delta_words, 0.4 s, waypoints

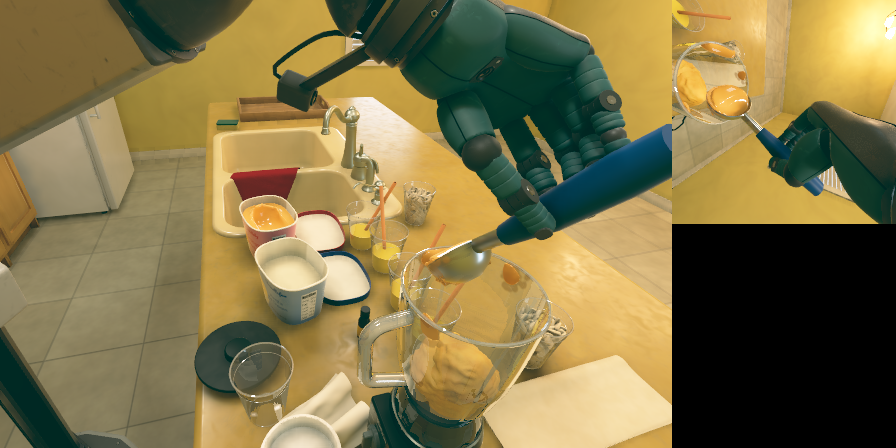R 142 114 205, 41 65 -64, 80 8 60, 17, tips 16 29 122, 21 61 122, 4 60 123, -11 56 119, -27 57 107. Camera 1480, 2 54 84, 100 -3 0

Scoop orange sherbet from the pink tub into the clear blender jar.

R right 11 down 9 away 2 tipaway 16 cw 4 tipleft 5 close 15t499533485i500481493m501492496r500492497l500500500
